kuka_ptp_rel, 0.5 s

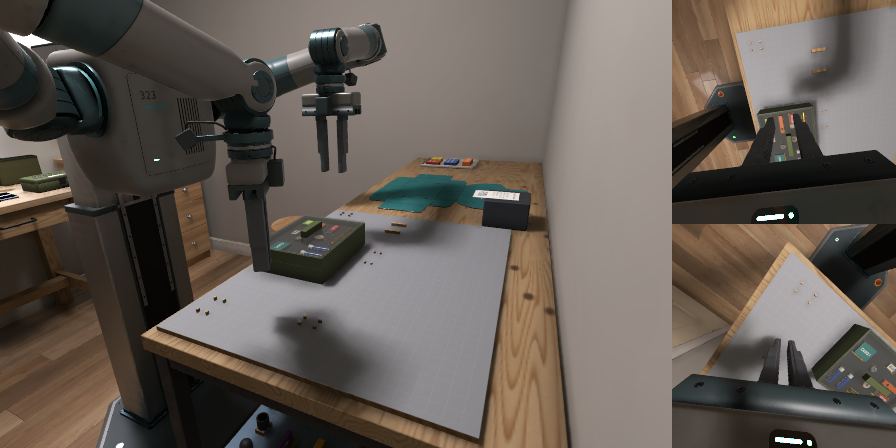R joints 114 39 -119 126 -82 69 51, 484 -181 931, 0 0 -100, -49 87 0, 13. L joints 113 43 -101 133 -75 83 -3, 435 175 1011, 1 0 -100, 100 0 1, 34. Torso joints 666. Base. Camera 838 -605 1180, -43 84 -34, 89 45 -4

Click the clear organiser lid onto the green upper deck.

R: PTP_REL {A1 0.02, A2 -0.02, A3 0.01, A4 0.04, A5 -0.01, A6 0.00, A7 0.05}
L: PTP_REL {A1 -0.02, A2 0.92, A3 0.06, A4 0.18, A5 -0.04, A6 0.34, A7 -0.65}
